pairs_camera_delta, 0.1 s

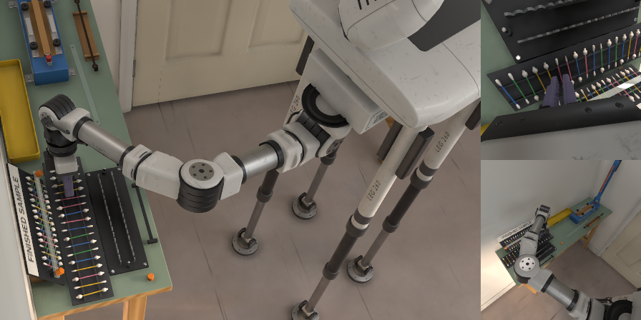R -410 69 1804, -4 78 62, 31 60 -74, 10. Camera 2441, 15 -54 -83

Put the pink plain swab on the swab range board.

position x=+0 y=+8 z=+6 rotation rx=-0.3 ry=-0.2 rz=+0.1 grip=+1
